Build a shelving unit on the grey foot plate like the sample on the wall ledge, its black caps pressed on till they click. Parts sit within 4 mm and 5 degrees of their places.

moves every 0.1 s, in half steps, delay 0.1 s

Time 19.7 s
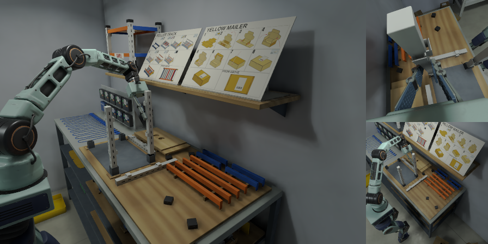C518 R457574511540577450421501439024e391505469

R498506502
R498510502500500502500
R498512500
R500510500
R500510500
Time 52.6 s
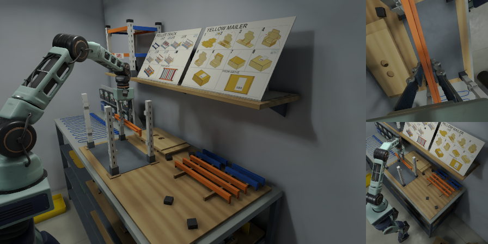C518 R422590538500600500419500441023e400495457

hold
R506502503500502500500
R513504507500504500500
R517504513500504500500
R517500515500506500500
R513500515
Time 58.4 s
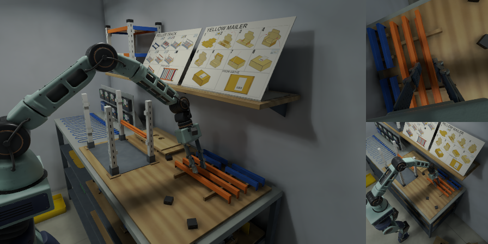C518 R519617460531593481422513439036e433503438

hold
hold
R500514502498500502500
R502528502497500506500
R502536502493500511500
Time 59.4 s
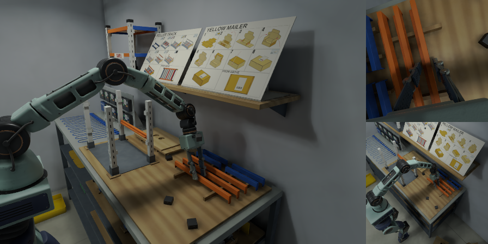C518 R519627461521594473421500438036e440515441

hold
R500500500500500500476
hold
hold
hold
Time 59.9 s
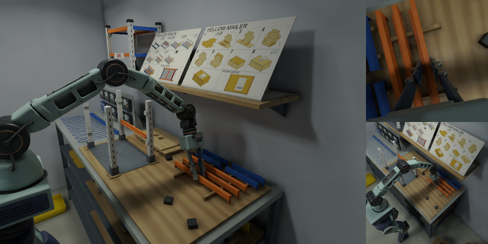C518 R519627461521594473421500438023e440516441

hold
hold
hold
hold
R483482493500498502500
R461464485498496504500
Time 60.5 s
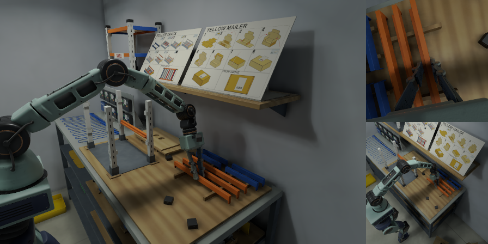C518 R519627461521594473422500438023e439514441

R427450472497492508500
R400448463495488512500
R386448458495488514500
R380450458493488515500
R378458458493492513500
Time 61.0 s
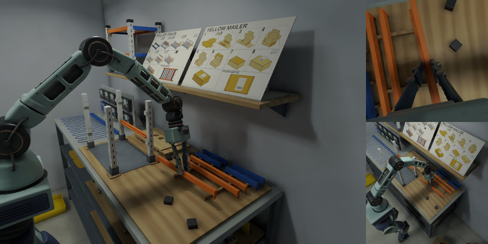C518 R495614452516595473428492431023e424492432

R376464459491494511500
R372470459491496511500
R370474461491496509500
R374476461491498507500
R370476461489498507500
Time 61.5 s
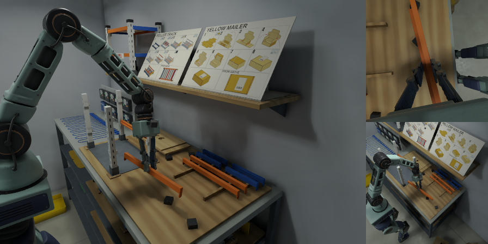C518 R461606441510594467433482428023e404477423

R370476465491498509500
R369476469491500509500
R368474485492502505500
R366476508492502503500
R375478537496504500500
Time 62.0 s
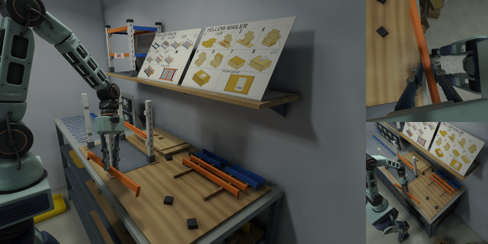C518 R429600433507592461435475428023e388471414

R387480566500506498500
R403482589502508496500
R417484608503510494500
R426488619505510494500
R434490620505510494500
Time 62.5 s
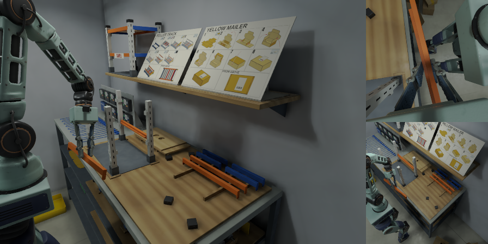C518 R401595451510591460430478432023e382471418

R441488624507512491500
R445488627509512491500
R455486628511510493500
R467484627513508493500
R473482623515508489500
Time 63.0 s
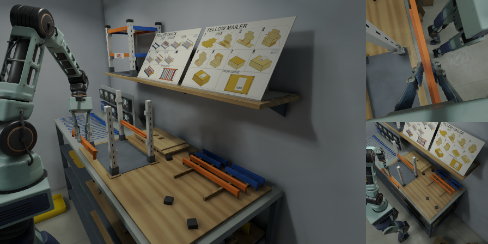C518 R385591488514593465421489439023e383480441

R478488612513506487500
R495508583509502491500
R512528549
R514522521
R507508507
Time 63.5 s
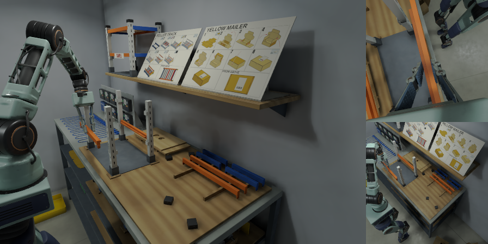C518 R382592509520594472419500441023e382487452

R500500502502500498500
hold
hold
R508500503500502500500
R515502509500504500500
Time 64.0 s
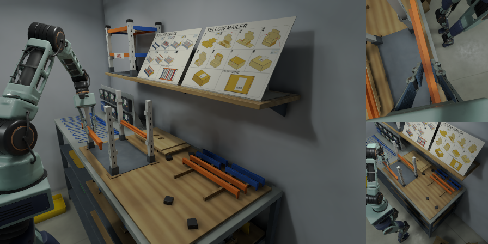C518 R383594511521594473419501441023e382487453

R517502513500506500500
R515500515500506500500
R511500515500504500500
R509500515
R505500514
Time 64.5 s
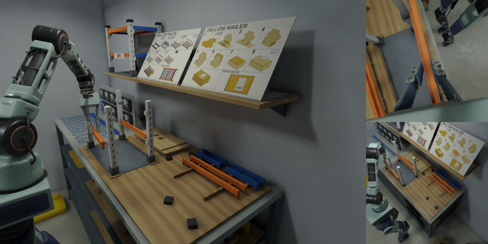C518 R387594514519594471416500445023e384490456

R503498512500498500500
R505498508500494500500
R507498509500492500500
R509500507500492500500
R508504505500492500500
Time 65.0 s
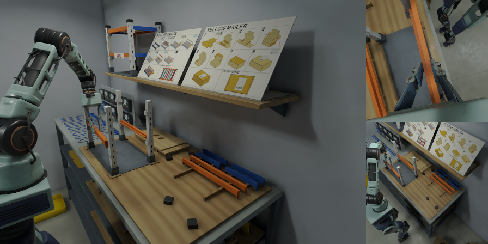C518 R389594517521594472419500441023e385491458

R508506501
R506508499500498500500
R504512500
R502516500
R500516500
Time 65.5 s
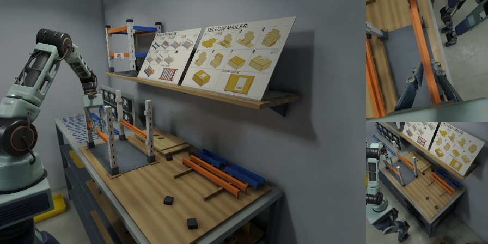C518 R391597517521594473421500439023e385492458

R500516500
R500514500e492504505
R500512500
R500506500
hold
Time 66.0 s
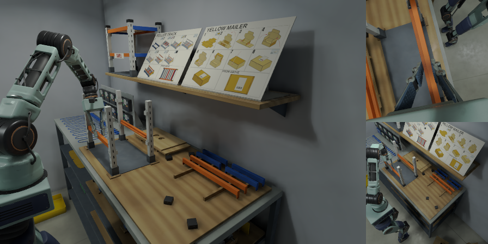C518 R391601517521594473421500439023e384493460

hold
R500502500500500500510
R500502500500500500506
hold
hold
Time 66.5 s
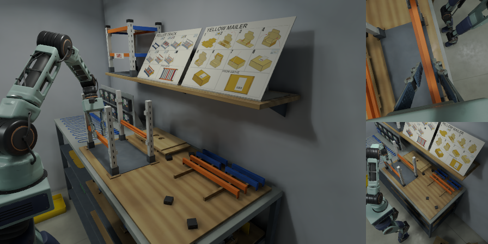C518 R391601517521594473421500438029e384493460

R498488502500500500509
R493464509
R512452503502500502500
R555456481506500503496
R595466460508500505500
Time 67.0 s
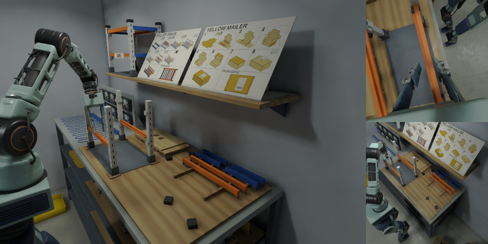C518 R393594518521594474421500438038e384492458

R612472450509498507500
R612484450509498507500
R616498452510498503500
R618508450512498501500
R616514446514498497500
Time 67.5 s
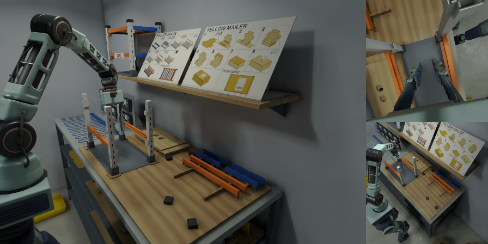C518 R427590503516598485422503437031e396481438

R605516441517500492500
R597516433523502490500
R597516433525500486500
R603516443525500484500
R608520467521498484500
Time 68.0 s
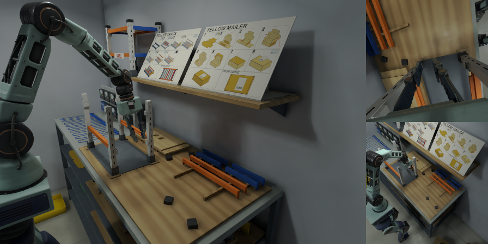C518 R455595486525597505424523440031e398475424

R616524494517498484500
R620526516515496485500
R617526528513496487500
R613528532511498487500
R609530535509498489500
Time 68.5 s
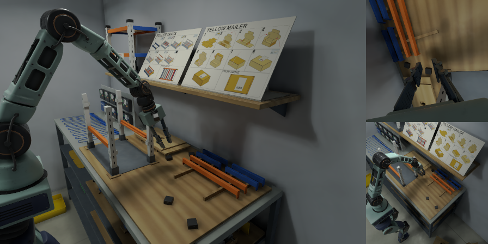C518 R486602490536591519429540442031e413483428

R603530535507498489500
R599530534507500489500
R593532534507500491500
R587532531507502493500
R585532531507502493500
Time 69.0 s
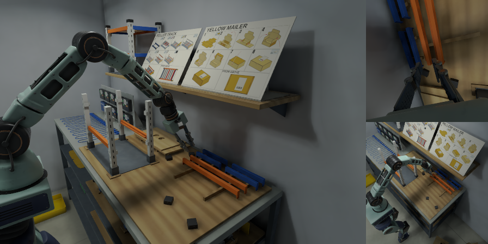C518 R512610498542587524432548444031e430498433

R585532531507502493500
R577530529507502493500
R560524523505502494500
R538514517
R515506511
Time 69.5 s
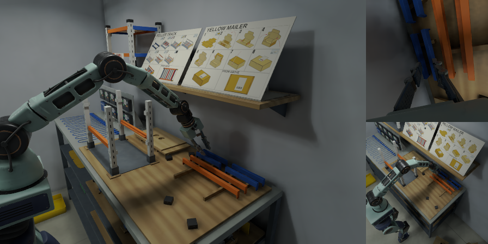C518 R530617504546584527434554448031e440511436

hold
hold
hold
hold
R500514502498500504500
R500528502495500506500
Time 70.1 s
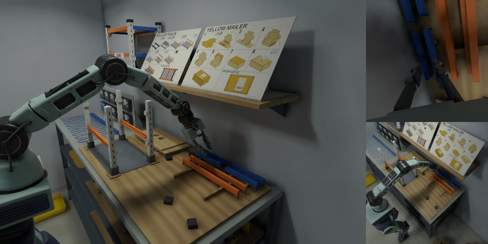C518 R531617505547584528434554448031e442514437

R502538502493500509500
R500536504493500511500
R502534502493500511500
R502530500493500509500
R500518500
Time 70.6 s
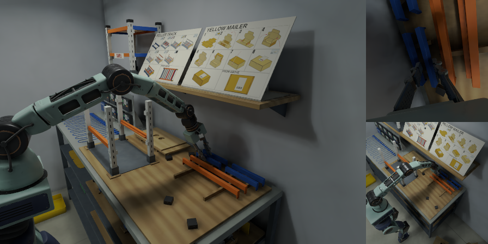C518 R532627505539590522430544444031e446524439

hold
R500498500
R500500500500500500469
hold
hold
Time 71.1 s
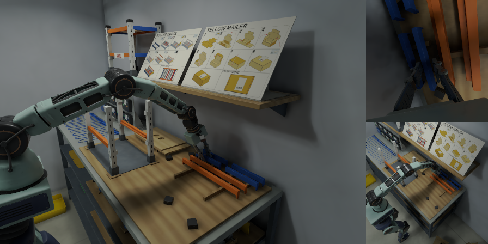C518 R531628505538590520429542444027e446525440

hold
hold
hold
hold
hold
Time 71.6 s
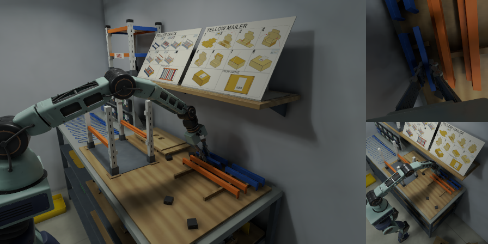C518 R531628505538590521429542444013e446525440

R485482493498500496500
R467460485495498492500
R440438475493496489500
R417432465489496485500
R404430462486496481500
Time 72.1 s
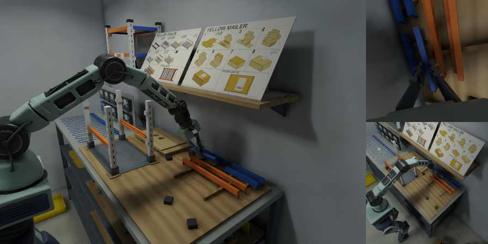C518 R519617500545587518435546440013e433506440

R402428460484496481500
R404428458484496481500
R404428458486494481500
R396430463485492487500
R393436465482490496500e404442458
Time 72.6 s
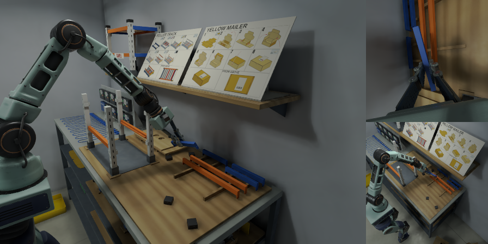C518 R492598489558580511447548431013e399483441

R393450471479486508500
R390460481477482518500
R389468496478480526500
R389476514479480532500
R389480536483482534500
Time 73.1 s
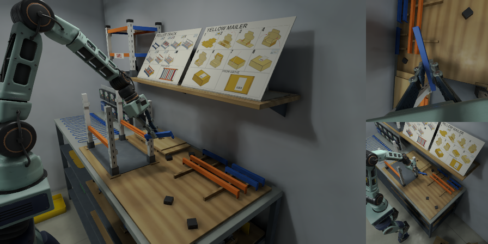C518 R463587485544590504454526415013e389474425

R390484554487486533500
R393486566493488531500
R394488573495488531500
R396488577494484529500
R399492581496478524500
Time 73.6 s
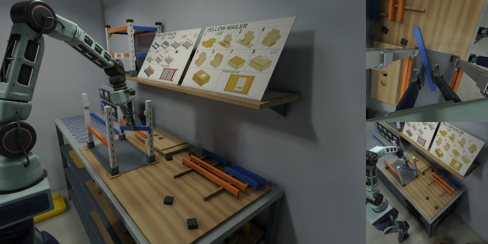C518 R434583502518598500460507408013e390476430

R403494587498470518500
R409496586497462514500
R415498588499456510500e496526551
R423500587503452506500
R427502587504448502500
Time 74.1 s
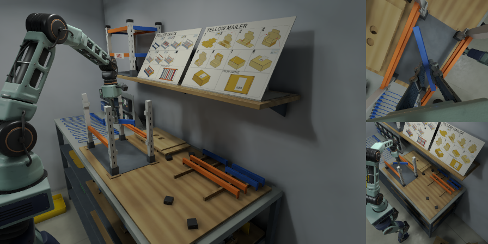C518 R410583526506600501496501400013e390483444

R431502586504446500500
R432502590502444500500
R436504590500446500500
R440512590500450498500
R447522581500460496500
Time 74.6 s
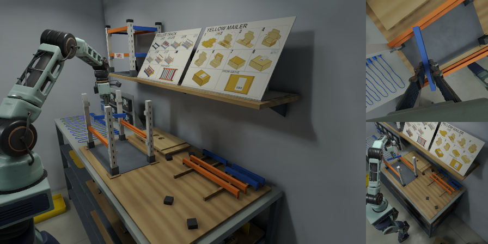C518 R392584550505600503545501411013e389496461

R457532562500474496500
R473536538
R489522517502498500500
hold
hold
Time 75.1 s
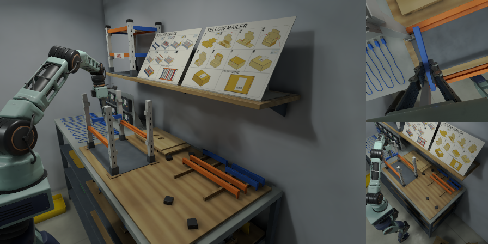C518 R386590559507600504555500417013e386506470

hold
R496502504500504500500
R491502511500506500500
R487504515500510500500
R485502517500512500500
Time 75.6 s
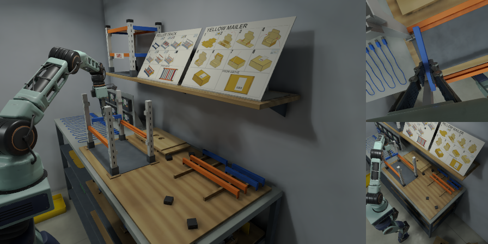C518 R384591561506600503552500414013e384508472

R485500513500510500500
R485500509
R486500505
R490500503500494500500
R494498505500488500500
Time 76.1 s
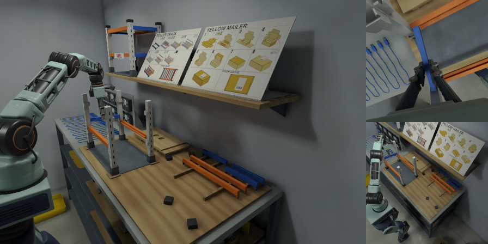C518 R381591563507600503548499412013e382511474

R493498509500484500500
R493502511500484500500
R495506508500484500500
R499512506502488500500
R500520504502494500500
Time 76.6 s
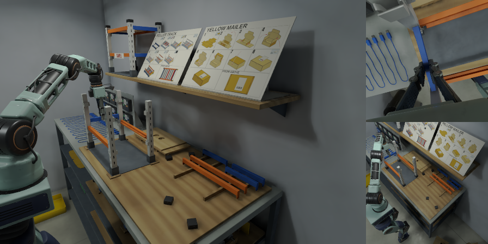C518 R379592566506600504561500421013e382514476

R500526502500498500500
R500528502
R500526500
R500522500
R500520500
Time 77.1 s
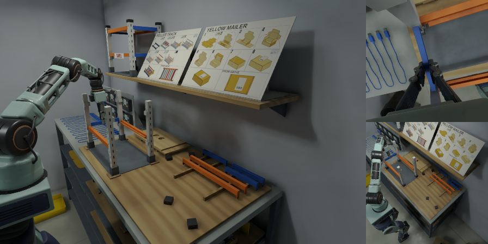C518 R379599566506600504562500421013e382516477

R500518500
R500510500
hold
hold
R500502500500500500510
R500502500500500500506
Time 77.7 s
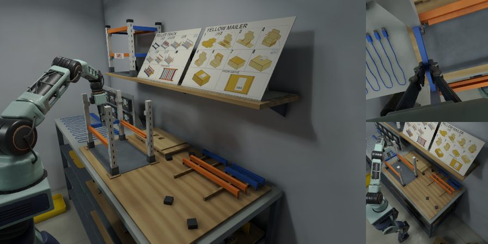C518 R379602566506600504561500421013e382516477

hold
hold
hold
hold
R500486500500500500509
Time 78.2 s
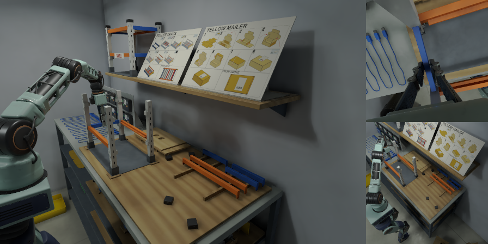C518 R379602566506600504561500421019e382516477

R498462498
R511446483502504502510
R537452459504512504500
R567460436506520505500
R582470423507526509500
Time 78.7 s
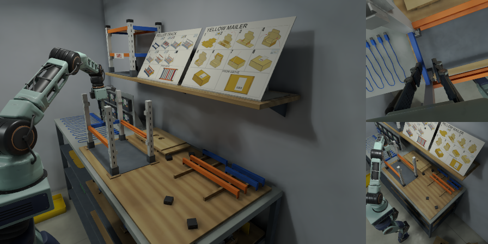C518 R386591558504600507555504416031e388503467

R585476416507528509500e537420416
R589482412507528507500e527428413
R586488408506526503500e523440416
R586496406506526503500e519448418
R582504407506524503500e511456423
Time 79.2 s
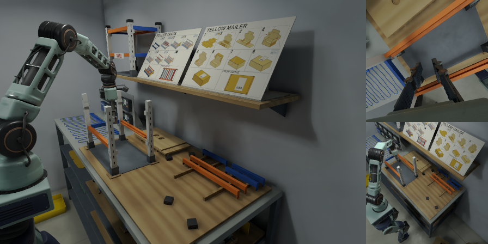C518 R410587534501599515531514406031e396484444

R584510402506522501500
R584514402506520499500
R584516404506522499500
R588520406506522499500
R590522408506522499500
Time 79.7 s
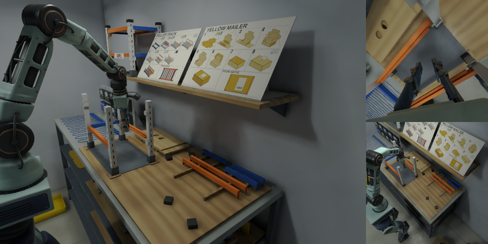C518 R433591508504597522511521403031e398476426

R591524414506522497500
R593526418508522497500
R598528423510522497500
R604528429510522497500
R609528442508524497500
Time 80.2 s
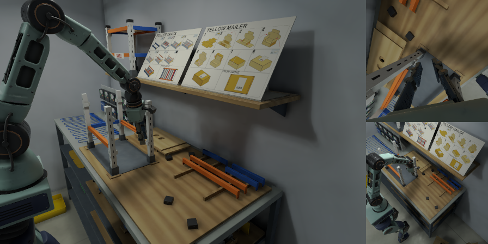C518 R459598486510595529491530405031e405476417

R617528456508526497500
R620528467508526497500
R620524477508526495500e559534507
R623524483510526495500e559540511
R621522485510526495500e561542509
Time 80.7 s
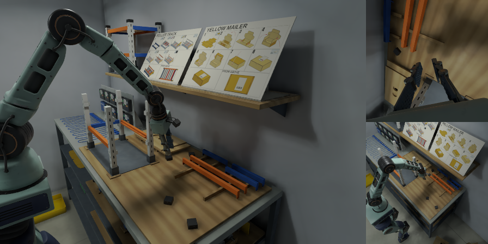C518 R492605478520592533469538412031e422485417

R619522486508526495500
R613520486508526495500
R609520482508526495500
R607518481507524493500
R603516483507524493500
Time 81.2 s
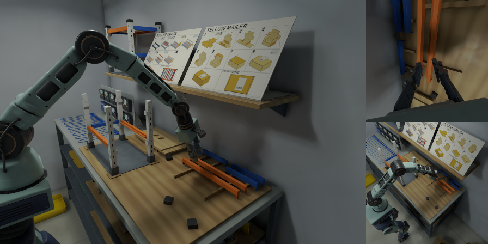C518 R523611473530589533451544425031e437498419

R599514481507524493500
R595514480507522493500
R590514478505520494500
R589512480506522495500
R587512482506522495500
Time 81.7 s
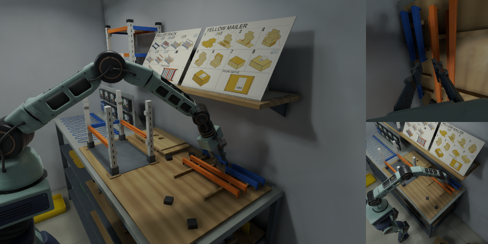C518 R549615467540586531439550439031e448512420

R581512481505520494500
R565510484503516494500
R541504492502510496500
R516500499
hold
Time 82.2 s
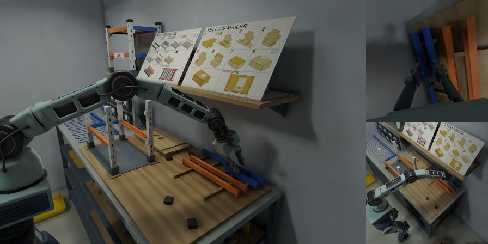C518 R563617463546584528434554448031e453524422

hold
R500514502498500502500
R502530504495500506500
R502538504493500511500
R500536502493500511500
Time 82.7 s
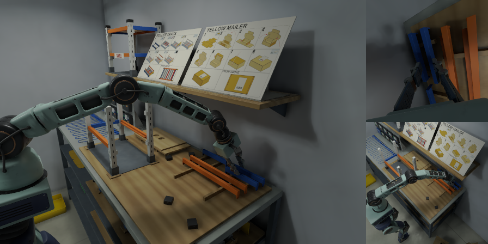C518 R564623463543587525431549446031e455530424

R500532502493500509500
R500528502493500509500
R502518500
hold
hold
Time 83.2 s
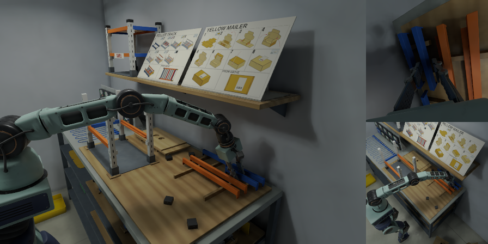C518 R564628464537590521429542444031e457539426

R498498500500500500469
hold
hold
hold
hold
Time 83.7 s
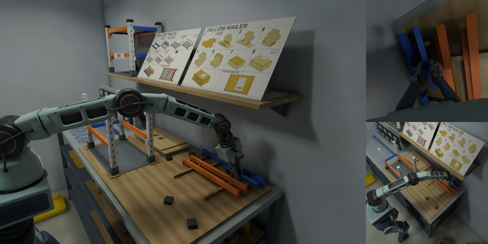C518 R564628464537590521429542444013e457538426

hold
hold
hold
R490484503502496500500e490472501
R472462506506490497500e483432491
R447440509514482497500e475396466
